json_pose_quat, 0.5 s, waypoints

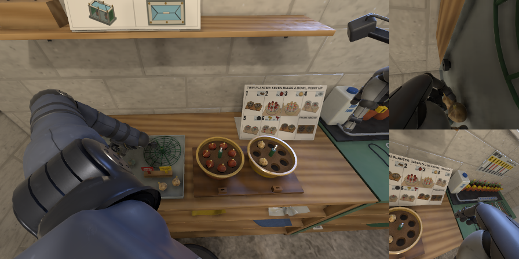R 553 -27 462, 0 0 -100, 100 0 0, 96, tips 15 -12 123, 21 106 124, 4 106 125, -13 107 122, -28 104 102. L 155 646 27, -71 17 -69, -24 -97 0, 31, tips 15 -16 124, 15 -78 125, 6 -44 74, -10 -40 66, -21 -39 60. Base. Head 43 47. Camera 108 54 698, 49 46 -73, 68 -73 0
{"right": {"position": [0.553, -0.027, 0.462], "rotation": [0.000, 0.707, 0.707, 0.000], "gripper": 0.096, "thumb": [0.015, -0.012, 0.123], "index": [0.021, 0.106, 0.124], "middle": [0.004, 0.106, 0.125], "ring": [-0.013, 0.107, 0.122], "little": [-0.028, 0.104, 0.102]}, "left": {"position": [0.155, 0.646, 0.027], "rotation": [0.047, -0.911, 0.111, 0.394], "gripper": 0.031, "thumb": [0.015, -0.016, 0.124], "index": [0.015, -0.078, 0.125], "middle": [0.006, -0.044, 0.074], "ring": [-0.010, -0.040, 0.066], "little": [-0.021, -0.039, 0.060]}, "base": [0.000, 0.000, 0.000], "head": [0.753, 0.826]}

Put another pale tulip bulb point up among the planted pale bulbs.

{"left": {"position": [0.155, 0.647, 0.027], "gripper": 0.018, "thumb": [0.015, -0.025, 0.124], "index": [0.015, -0.070, 0.125], "middle": [0.007, -0.043, 0.074]}}
